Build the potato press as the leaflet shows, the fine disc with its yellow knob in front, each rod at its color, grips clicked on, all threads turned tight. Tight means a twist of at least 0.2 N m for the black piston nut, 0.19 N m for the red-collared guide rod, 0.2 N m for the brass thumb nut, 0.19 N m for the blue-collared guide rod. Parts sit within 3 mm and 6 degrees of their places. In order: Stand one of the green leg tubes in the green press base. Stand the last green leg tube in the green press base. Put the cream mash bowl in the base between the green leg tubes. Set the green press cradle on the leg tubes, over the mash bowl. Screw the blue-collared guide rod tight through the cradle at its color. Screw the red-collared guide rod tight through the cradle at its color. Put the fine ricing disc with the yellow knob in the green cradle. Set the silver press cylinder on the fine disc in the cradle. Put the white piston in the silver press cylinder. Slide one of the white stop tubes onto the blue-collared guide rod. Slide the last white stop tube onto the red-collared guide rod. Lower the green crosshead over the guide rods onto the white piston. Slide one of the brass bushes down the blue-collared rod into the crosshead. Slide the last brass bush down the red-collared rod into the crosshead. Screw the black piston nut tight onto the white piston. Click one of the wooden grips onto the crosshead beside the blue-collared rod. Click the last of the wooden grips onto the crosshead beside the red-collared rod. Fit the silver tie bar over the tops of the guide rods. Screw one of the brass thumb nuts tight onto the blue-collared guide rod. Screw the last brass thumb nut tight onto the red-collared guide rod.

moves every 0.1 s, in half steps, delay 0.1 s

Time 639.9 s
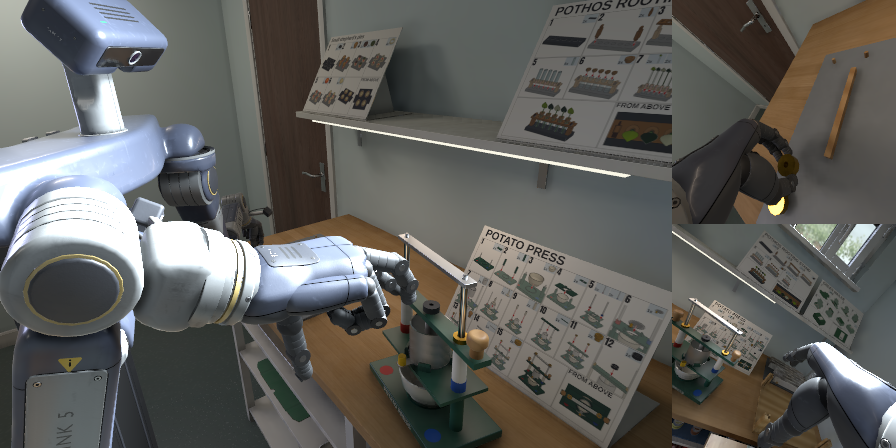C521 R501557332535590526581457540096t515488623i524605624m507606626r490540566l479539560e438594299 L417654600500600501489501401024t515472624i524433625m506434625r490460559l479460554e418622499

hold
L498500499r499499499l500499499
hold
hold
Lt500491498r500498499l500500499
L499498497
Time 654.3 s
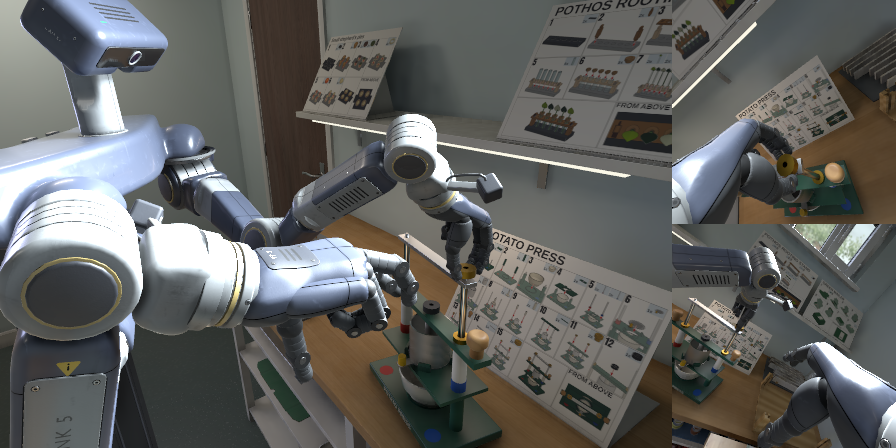C521 R501557331535590527581457540096t515488623i524605624m507606626r490540566l479539560e438594299 L547579398500600500422500438025t515472624i524432625m506432625r490460564l479461558e469571414

L496502505500588500500i499506499m500505499r500500497l501500497e485556506
L496502505500608500500t500493498m500504499r500500497
L497500503500614500500t499491498l501499498
L497500503500616500500i499507499m500505499r500499497l500500498
L497502503500616500500t499490497m500505498l500500498
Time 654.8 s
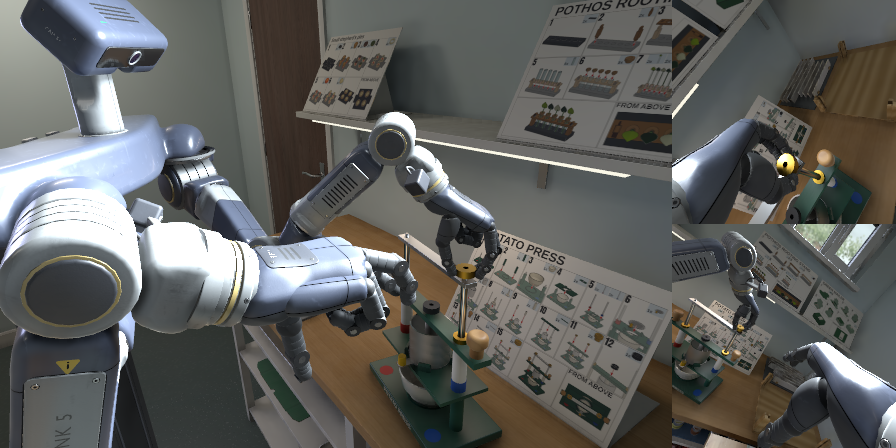C521 R501557331535590527581457540096t515488623i524605624m507606626r490540566l479539560e438594299 L547579398500600501405499531025t516472624i524432626m506432625r490460560l479460554e469581418

L497500503499616502500r500499497l500500498
L497500501497616501500t499491498l500499498
L497500501497612501500r500499498
L497500503497598501500l500499499
L497500503497556501500t499489497i500505498r500499499l500499499
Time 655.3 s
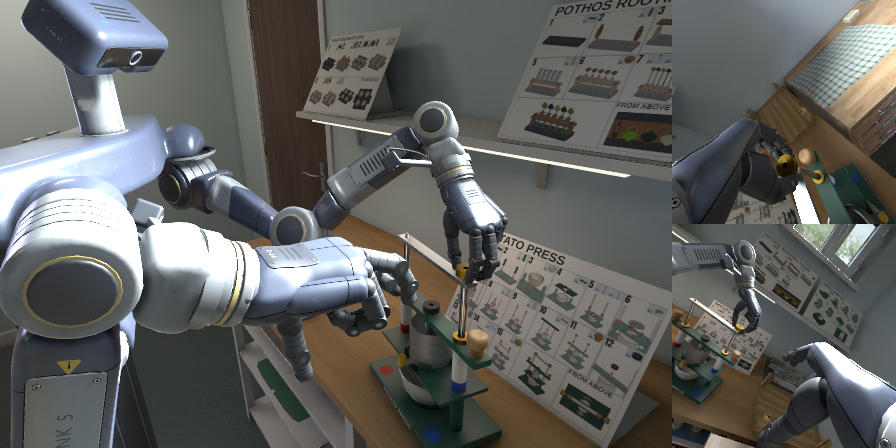C521 R501557332535590527581457540096t515488623i524605624m507606626r490540566l479539560e438594299 L547579398500600501479499598024t516472624i524433626m506433625r490458557l478459552e481569430

L497498503497518501500t499491497m500504499r500499499
Lt498491498
L496498501500500500500t498492498i499504499m501503499l500499500
L496500501500490500500t499495499i499502500m500502500
L497500501500450500500t500498500i500501500m500501500l500501500e476532469
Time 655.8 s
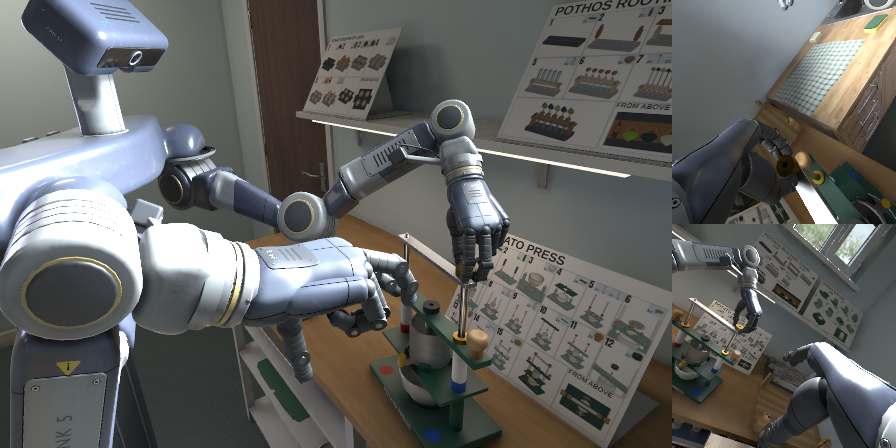C521 R501557331535590527581457540096t515488623i524605624m507606626r490540566l479539560e438594299 L547579398500600500483500599025t514472624i524433625m506432625r490458556l478458551e482568431

L497498501500412500500t501501500i500499500m500499500l500501500
L495498503500394500500t502502500i500498500m500497500
L493498502500386500500t502503500i500496500m500496500
L496498501500384500500t501503500i500496500m500496500
L497498501502384501500t500498500i499504500m500504500r500502510l501502508
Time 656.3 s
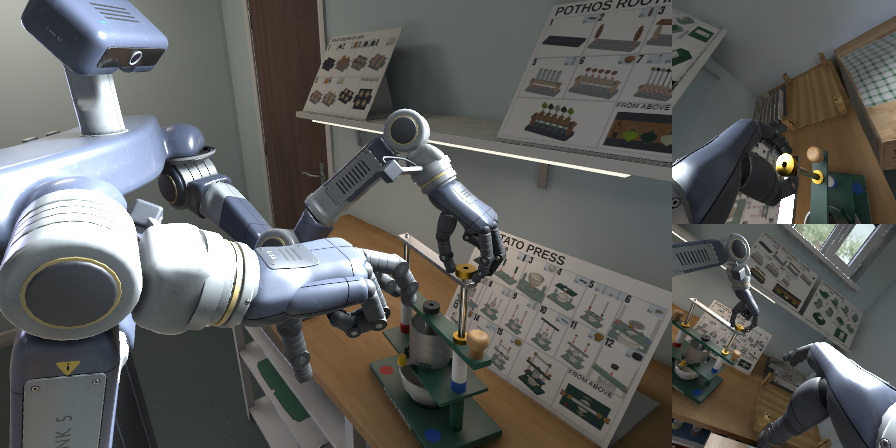C521 R501557331535590527581457540096t515488623i524605624m507606626r490540566l479539560e438594299 L546579398499600500409499541032t515476624i524429625m506429625r490458556l478459551e470581420

L499498502502382501500t500496500i499503500m500502500e476488469
L497496501503384499500t500498500l501501507
L497496501503390499500t500499500i500501500m500501500
L497496503501394498500t500495499i500504499m500503499r500500499l501500500
L496498505501450498500t501491498i499506499m500505499r500500497l500500497
